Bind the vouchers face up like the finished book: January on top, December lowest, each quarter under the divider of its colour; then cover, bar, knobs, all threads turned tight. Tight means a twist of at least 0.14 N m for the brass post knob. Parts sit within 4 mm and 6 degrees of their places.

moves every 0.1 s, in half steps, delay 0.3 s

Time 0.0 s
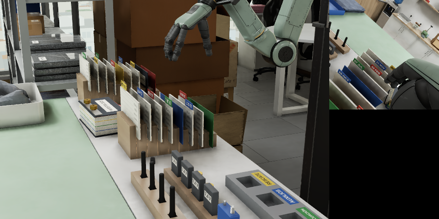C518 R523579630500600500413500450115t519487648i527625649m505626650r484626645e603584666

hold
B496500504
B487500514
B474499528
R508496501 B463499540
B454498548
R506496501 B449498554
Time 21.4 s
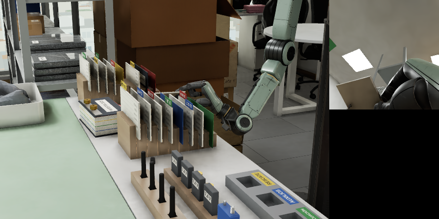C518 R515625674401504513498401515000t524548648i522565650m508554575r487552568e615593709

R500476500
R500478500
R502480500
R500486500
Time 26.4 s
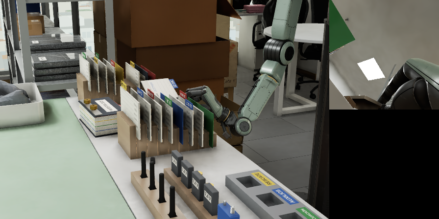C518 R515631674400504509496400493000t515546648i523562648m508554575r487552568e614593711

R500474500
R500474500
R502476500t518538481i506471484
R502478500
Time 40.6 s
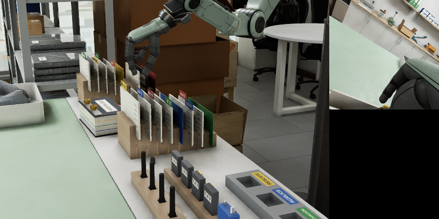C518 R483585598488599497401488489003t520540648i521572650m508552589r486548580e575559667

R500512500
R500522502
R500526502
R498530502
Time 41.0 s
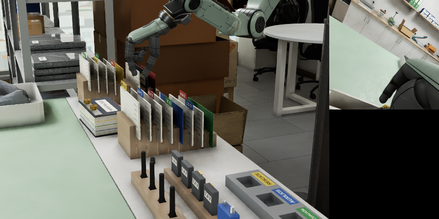C518 R483585598488599497401488488003t520540648i521572650m508552589r486548580e575559667

R500540500
R500550500
R500544500
R500530500
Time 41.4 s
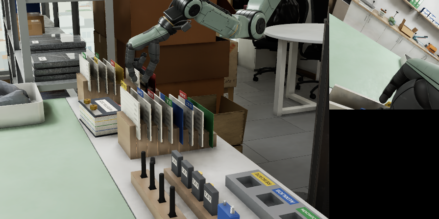C518 R482591598488599497401488488003t520540648i521572650m508552589r486548580e576561668

R502516500
hold
hold
hold
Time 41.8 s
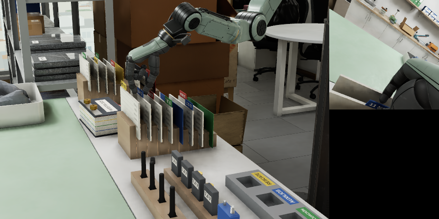C518 R482600598489599497401488489003t520540648i521572650m508552589r486548580e577562669

Rt500501500i500499500
Rt500504500i501496500
hold
Rt500504500i501496500
Rt500504500i500496500
Rt500504500i500496500
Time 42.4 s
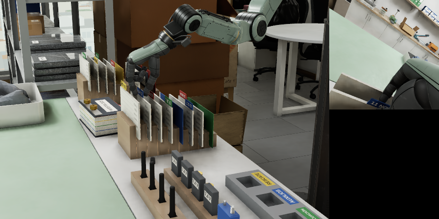C518 R483601598488599497401488488001t520541649i521571650m508552589r486548580e577563669

Rt500504500i500495500
Rt500504500
Rt501513496i502487495m500500499r500500499
Rt503527488i505473487m500500496r500500496
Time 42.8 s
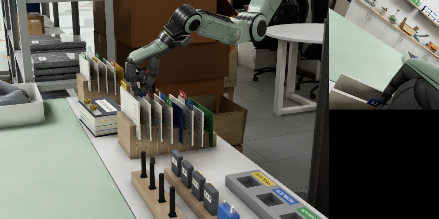C518 R483601598488599497401488488000t520546649i522566650m508552589r486548580e577563669

R500498500t505537480i508463478
R500482500m500500496r500500496
R500464500t505536481i507463479m500500496r500500497
R500460500m500500496r500500497
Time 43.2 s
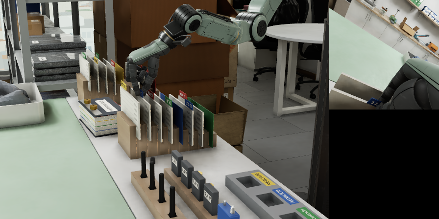C518 R483601598488599497401488488000t519549649i522564650m508552588r486549578e577563669

R500464502m500500496r500501497
R500476502
Rt506536481m500500496r500501497
hold
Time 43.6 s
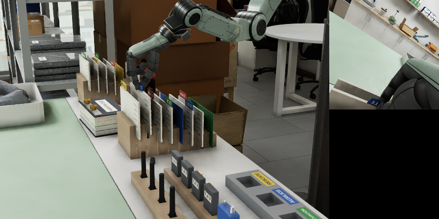C518 R483595598488599497401488488000t519550648i523563650m508553582r486549574e576562669

R500500500m500501497r500501497
R500496500
R500472500
R500446502m500501499r500501499
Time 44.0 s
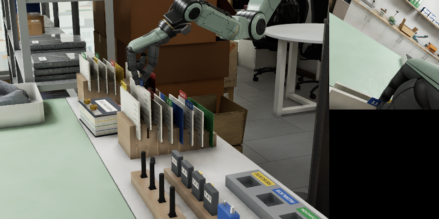C518 R482592598488599497401488488000t519550648i523563650m508553578r486550570e576561668

R496422510
R492410523
R485410542
R480420559500500500500
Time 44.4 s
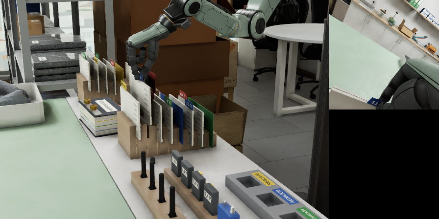C518 R482586598488599497401488488000t519550648i523563650m508554576r486551568e575560667

R479432574497498506500
R484448584494496511500
R494472584490494521500
R505490580487492528500
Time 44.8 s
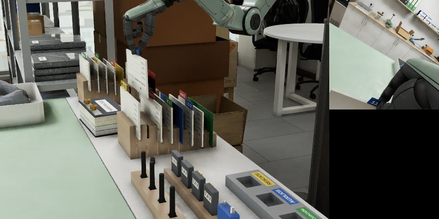C518 R479567607488599497401487488000t519550648i523563650m508554576r486551568e570556668

R514506573487490530500
R517512566484490532500
R520518562484492532500
R522522563484492532500
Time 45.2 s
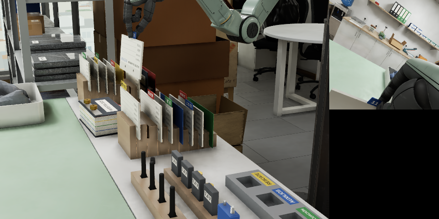C518 R477560625473596488405472486000t519550648i523563650m508554576r486551568e573568681

R524524561482494532500
R526528559482494532500t507536481
R527532557482494532500
R527534557482496532500
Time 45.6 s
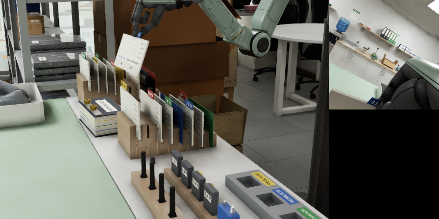C518 R480563640450583473418445484000t519550648i523563650m508554576r486551568e593587702

R529536554482500532500
R530538552485500530500
R532544550485500528500
R534548548483502528500
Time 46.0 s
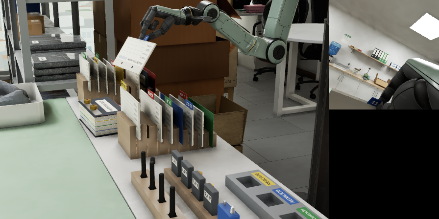C518 R485568651436567462431428489000t519550648i523563650m508554576r486551568e609593714

R533548542485504526500
R527542531491504519500
R522534524492504513500
R519530521492504511500
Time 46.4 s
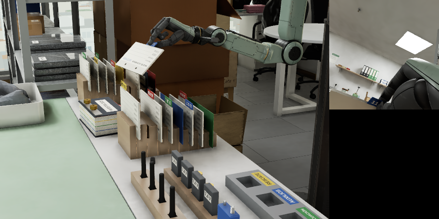C518 R491576662423546456449414499000t519550648i523563650m508554576r486551568e627595723

R519530521494504511500
R521534522494504513500
R530548525491506517500
R541564533488510520500
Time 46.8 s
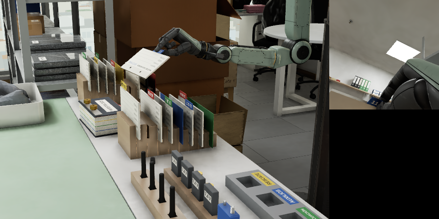C518 R497584668417534455459409507000t519550648i523563650m508554576r486551568e635595726

R547570534488512520500
R547570532491512519500t508536482
R542564527493510517500
R535554522494508513500
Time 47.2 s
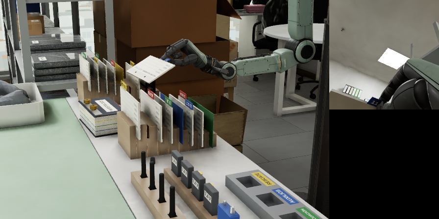C518 R503594675412520458471405515000t519550648i523563650m508554576r486551568e640594727

R526542517494508509500
R520532512497506508500
R511518506497504506500
hold
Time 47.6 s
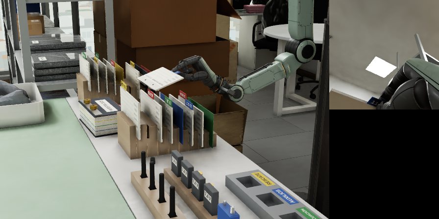C518 R513607682407506464485404523000t520550648i523563650m508554576r486551568e639594728

hold
hold
R500508500502498500500
R502518502
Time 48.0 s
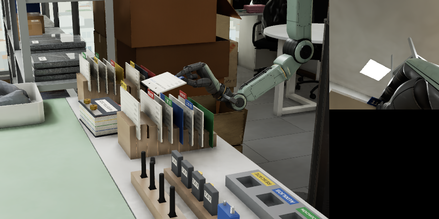C518 R515611684406502467490404525000t520550648i523563650m508554576r486551568e637595727

R500520502502500500500
R500518500504500499500
R500510498
R500504500
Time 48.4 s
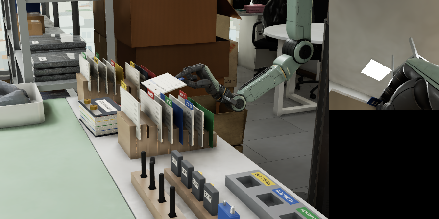C518 R516613684406502467489404524000t520550648i523563650m508554576r486551568e637595727

R500500500
hold
hold
R500504500
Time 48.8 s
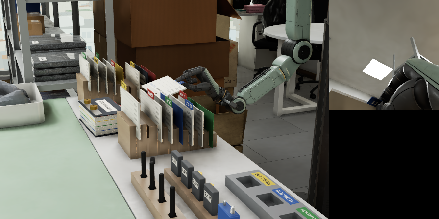C518 R516616684406503467489403523000t520550648i523563650m508554576r486551568e636595726

R500506500
R500508500
R500512500
R500514500
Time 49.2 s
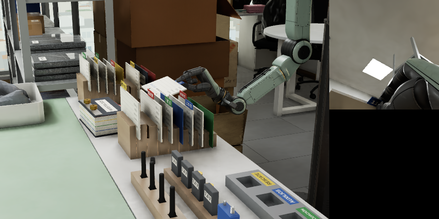C518 R516617684406503467489403523000t520550648i523563650m508554576r486551568e635595726

R500514500
Rt509536482i508463479
hold
hold
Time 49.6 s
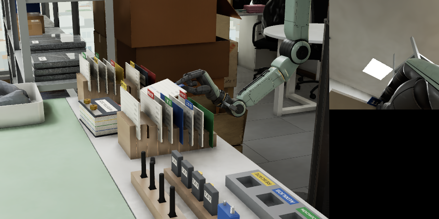C518 R516619684406503467489403523000t520550648i523563650m508554576r486551568e634595725

R500514500
R500530500
R500542500
R500548500
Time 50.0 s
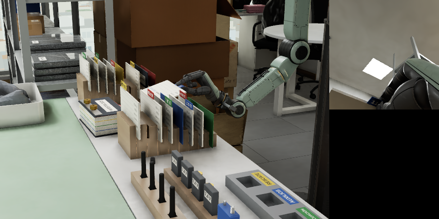C518 R516620684406503467489403523000t520550648i522563650m508554576r486551568e633595725

R500544500
R500532500
R500518500
hold
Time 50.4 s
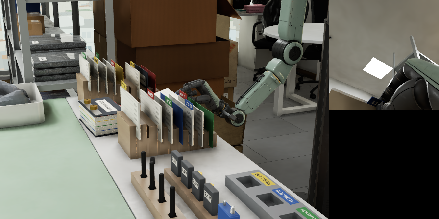C518 R516630684406503467489403523000t520550648i522563650m508554576r486551568e625595722

hold
hold
R500504500t505519493i504480492
R500506500t500501500i500499500
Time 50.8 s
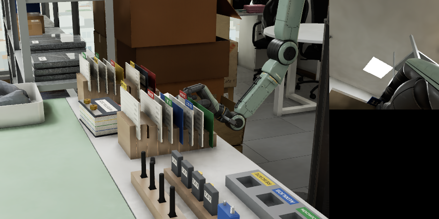C518 R516633684406503467489403523000t520550648i522563650m508554576r486551568e620595720

R498506500t500499500i500501500
R500506500
R500506500t501500499i500500499
R504506501t501500499i500500499
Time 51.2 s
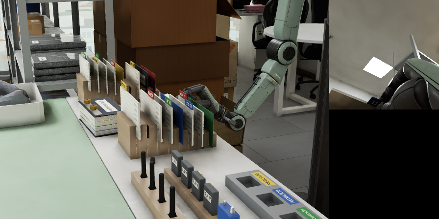C518 R516634684406503467489403523000t519548648i522565651m508554576r486551568e619595720

R517500507t501496499i499504499m500500501r500500501
R531494511t501493500i499507500m500501504r500498505
R525476508t500493500i499507500m500498508r500499506
R512458500500498500500t500494501i499504501m500498509r500499506
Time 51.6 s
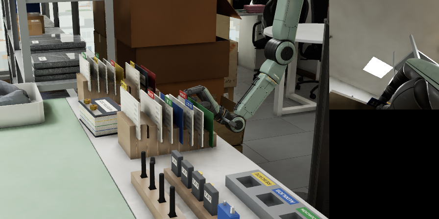C518 R516635684406503467489403523000t519546648i522566650m508554576r486551568e617594719

R502450490503496496500i500501501m500499507r500499506
R488448476507492493500m500501504r500499505
R478446462510488490500i500499500m500500503r500499504
R474446453510484488500t501502500
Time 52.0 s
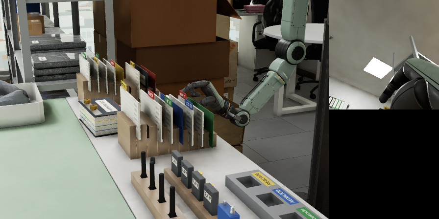C518 R520628685406505465487403521006t519537649i521573650m508553585r486550575e632595725

R472446440515482484500
R469450432518482479500m500500501r500500501
R473454431518482477500t500501501
R480458436520484477500t500501500
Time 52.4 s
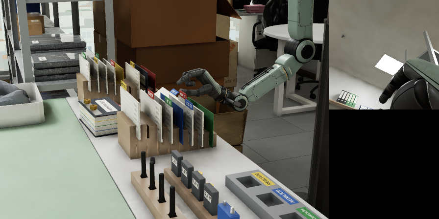C518 R516618676411516457477403512004t519539648i521572650m508553588r486549579e639594727

R486460439520486475500
R490464441518490475500
R494472452514494480500
R498480461511496484500
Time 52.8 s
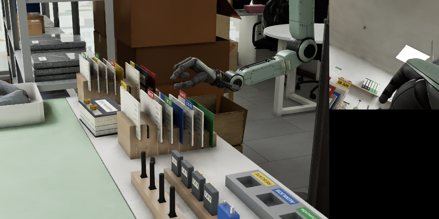C518 R511609660421538451460409494004t520540649i521572650m508553589r486549580e641594729

R499486467509496485500
R497484469508498487500
R497482461511500484500
R499478449514502478500
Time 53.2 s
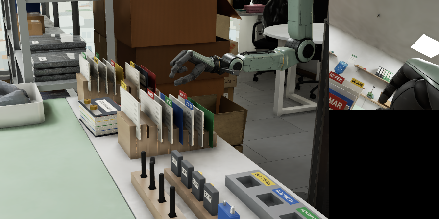C518 R511604651431554453447417482003t520540649i521572650m508553589r486549580e639594729

R500476441515504474500
R500476439515506472500
R501478437515508470500
R502482438515512470500
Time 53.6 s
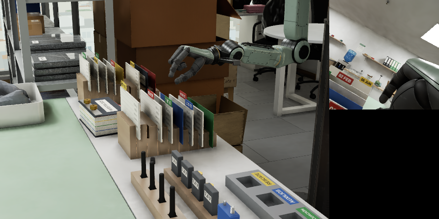C518 R510600642439568459436427476003t520540649i521572650m508553589r486549580e634595727

R502484438515514470500
R504490438515516470500
R504494440513518470500
R506504442513520470500
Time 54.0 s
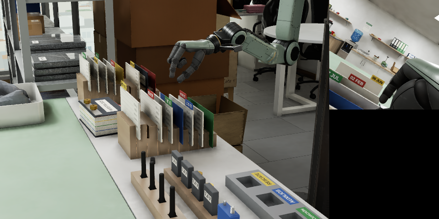C518 R512596628453584472420446474003t520540649i521572650m508553589r486549580e620594716

R505514446513520472500
R505534456510518477500
R505552470509514485500
R503558484505508493500
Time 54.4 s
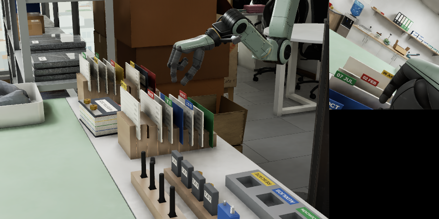C518 R514597616470594486407468482003t520540649i521572650m508553589r486549580e608589697

R501554496
R502544502
R500532502
R500516500
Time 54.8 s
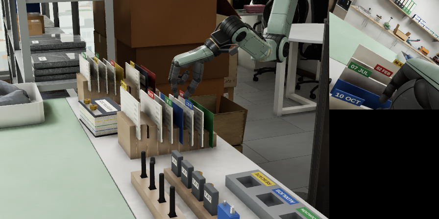C518 R515608610478597494403478490003t520540649i521572650m508553589r486549580e603585688

hold
hold
hold
Rt499501500i500497500
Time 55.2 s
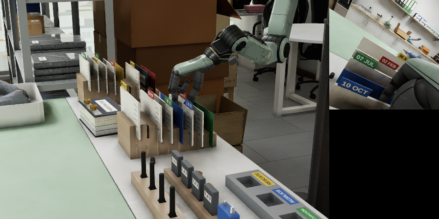C518 R515614610478597494403478490003t520540649i521572650m508553589r486549580e604586689

Rt500505500i501494500
hold
Rt500505500i501494500
Rt500504500i501495500
Rt500506498i501493497
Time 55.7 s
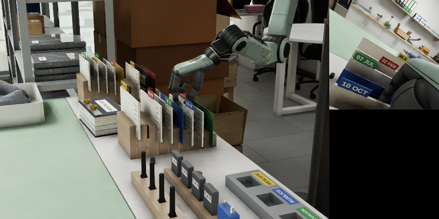C518 R515614610478597494403478489000t520542649i522568651m508553589r486549580e605586690

Rt502520492i504479490m500500497r500500497
Rt504533484i506467482m500500496r500500496
R500496500t505537481i506464479
R500482500t505536482i505464479m500500496r500500497
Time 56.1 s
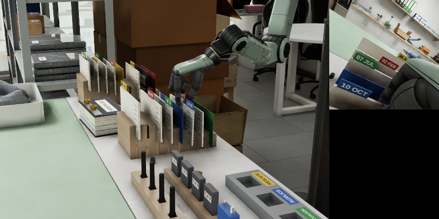C518 R515614611478597494403478489000t519545649i522565651m508553589r486549580e604586690

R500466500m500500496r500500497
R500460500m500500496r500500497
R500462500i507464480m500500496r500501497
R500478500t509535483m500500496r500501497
